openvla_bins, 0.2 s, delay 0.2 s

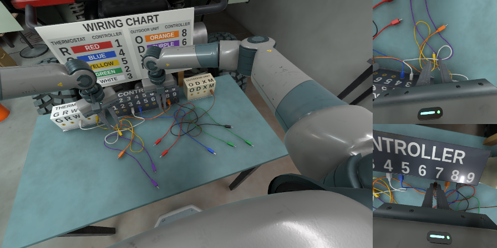R -120 -92 780, -1 55 84, 95 -26 18, 11. L -315 1 675, 0 58 82, -79 50 -36, 25. Base. Camera 633, 0 -58 -82

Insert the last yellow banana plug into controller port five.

128 128 129 128 128 128 0 128 128 128 128 128 128 49 128 128 128
